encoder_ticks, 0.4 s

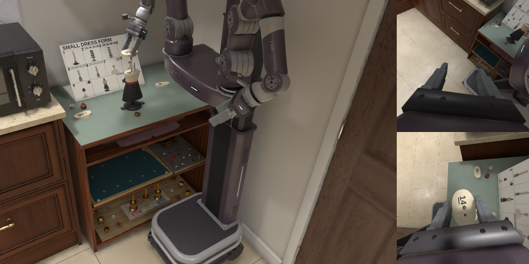R joints 94 16 26 119 52 42 31, 160 -454 1133, 54 13 -84, 17 -98 -4, 55. L joints 70 3 26 119 -141 -68 -152, 252 331 1234, 42 -58 -70, -82 -58 -1, 69. Torso joints 896. Base. Camera 941 1085 1884, -52 -63 -58, -80 59 7
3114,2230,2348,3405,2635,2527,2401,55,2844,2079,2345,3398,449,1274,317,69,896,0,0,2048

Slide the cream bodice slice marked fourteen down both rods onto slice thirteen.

3153,2242,2363,3407,2705,2491,2381,46,2844,2074,2354,3393,449,1274,317,69,896,0,0,2048
